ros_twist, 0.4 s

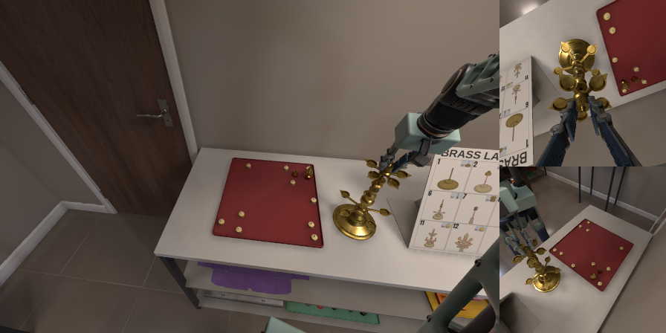R 550 -40 308, 34 3 -94, -11 99 0, 22. Camera -4 166 728, 66 27 -70, 38 -93 0

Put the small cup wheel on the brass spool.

twist: {linear: {x: 0.000, y: 0.000, z: -0.063}, angular: {x: 0.00, y: 0.00, z: 0.00}}
gripper: {position: 0.000}
